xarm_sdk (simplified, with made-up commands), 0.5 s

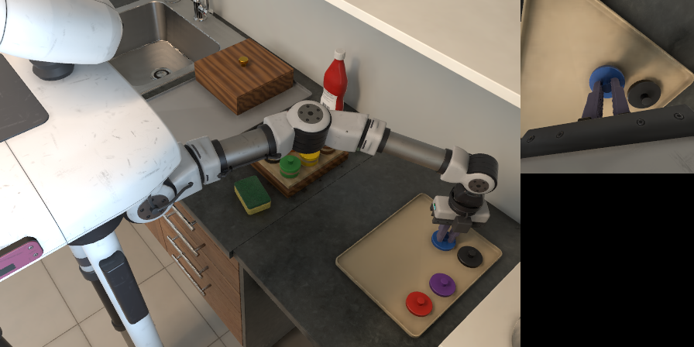R 797 -376 28, -1 0 -100, 70 -72 0, 14. Base. Camera 52 -574 951, 43 51 -75, 77 -63 1
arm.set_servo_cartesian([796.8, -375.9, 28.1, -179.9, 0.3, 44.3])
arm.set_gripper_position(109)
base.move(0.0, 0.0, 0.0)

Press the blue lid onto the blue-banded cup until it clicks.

arm.set_servo_cartesian([777.8, -311.7, 70.1, -180.0, 0.3, 44.4])
arm.set_gripper_position(1)
